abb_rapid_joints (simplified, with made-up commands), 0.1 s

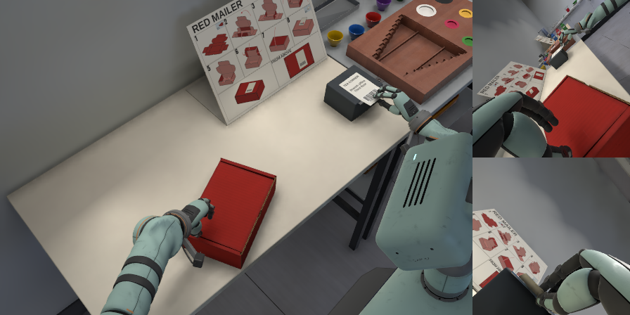R joints -11 35 25 101 -22 16 55, 462 -524 83, 90 -7 -43, 42 -4 90, 0, tips 13 32 105, 18 44 106, 3 44 106. L joints 93 69 -90 107 129 -31 -27, 505 96 124, 6 -20 -98, -30 93 -21, 30, tips 13 -18 104, 17 -61 105, 4 -61 105. Torso joints 212. Base. Camera 55 438 1116, 42 -42 -80, -72 -70 -1
T_ROB_R: MoveAbsJ [-10.6,34.6,25.1,101.3,-21.8,15.9,55.2], v10, fine, tool0;
T_ROB_R: g_MoveTo 0.0;
T_ROB_R: Set_thumb [12.6,31.7,104.8];
T_ROB_R: Set_index [17.9,44.0,105.6];
T_ROB_R: Set_middle [3.1,44.0,105.8];
T_ROB_L: MoveAbsJ [93.1,68.7,-89.8,107.0,129.3,-31.0,-26.6], v10, fine, tool0;
T_ROB_L: g_MoveTo 30.3;
T_ROB_L: Set_thumb [13.1,-18.1,104.4];
T_ROB_L: Set_index [17.5,-60.8,105.3];
T_ROB_L: Set_middle [4.0,-61.2,105.1];
Set_torso [211.8];
Set_base [0.0,0.0,0.0];

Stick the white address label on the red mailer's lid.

T_ROB_R: MoveAbsJ [-11.4,36.8,25.4,103.7,-20.1,12.8,57.5], v100, fine, tool0;
T_ROB_R: Set_thumb [14.6,48.7,96.8];
T_ROB_R: Set_index [16.9,34.0,100.6];
T_ROB_R: Set_middle [4.1,36.0,101.8];
T_ROB_L: MoveAbsJ [93.1,68.8,-89.8,107.1,129.2,-31.0,-26.6], v10, fine, tool0;
T_ROB_L: g_MoveTo 30.1;
T_ROB_L: Set_thumb [12.8,-17.6,104.6];
T_ROB_L: Set_index [17.5,-61.2,105.3];
T_ROB_L: Set_middle [4.0,-61.2,105.0];
Set_base [0.1,-0.1,0.0];
